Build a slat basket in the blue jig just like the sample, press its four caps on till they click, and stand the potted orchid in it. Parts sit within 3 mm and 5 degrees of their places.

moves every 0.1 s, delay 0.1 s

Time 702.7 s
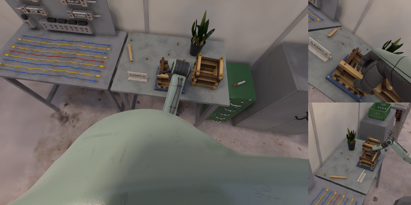C564 R521683385497600503507497600035t519529648i529584649m506583649r486548580e504660276

Ri501500500
R499498500m501500500
R496488501500502500500
R490479502500505500500
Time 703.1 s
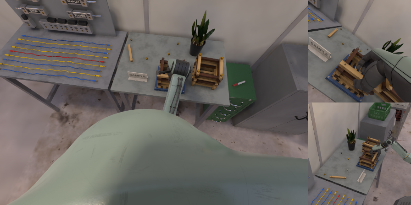C564 R521682385497600503507497600036t519529648i531583650m508584649r486548580e504660276

R474482505500513500500
R459491509499521500500
R452495511498524499500
R451496511499524499500
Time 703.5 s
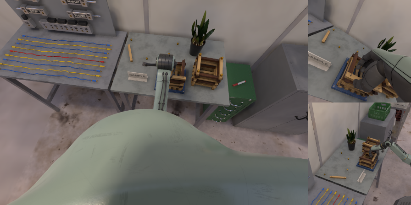C564 R508676387498600503530498595036t519529648i531584650m508584649r486548580e499660279

R452497510499525500500
R453497510499525500500
R453496510499524500500
R452496511498524500500
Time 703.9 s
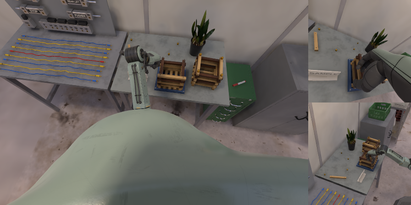C564 R489675391499600502560499580036t519529648i531584650m508584649r486548580e488656287

R452496511498524500500
R454496510499523500500
R462497508499519500500
R472497506499514500500
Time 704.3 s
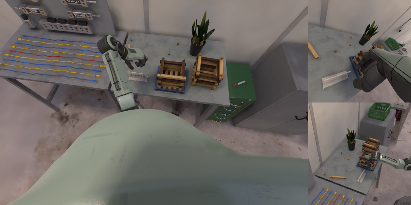C564 R469673395500600501585500553036t519529648i531584650m508584649r486548580e474647300

R486498503499508500500
hold
hold
hold
